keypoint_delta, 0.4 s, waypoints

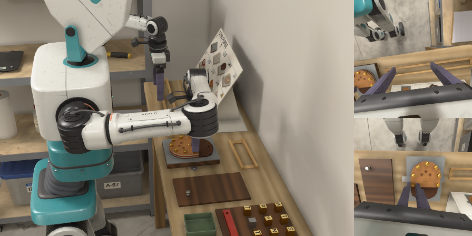R 66 888 1248, 0 100 0, -2 0 100, 19. L -70 829 1547, 0 100 0, -15 0 99, 120. Base. Camera 957, 0 53 85, 100 0 0

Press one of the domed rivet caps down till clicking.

R499498500499500519499500481 L500500500 B500500500
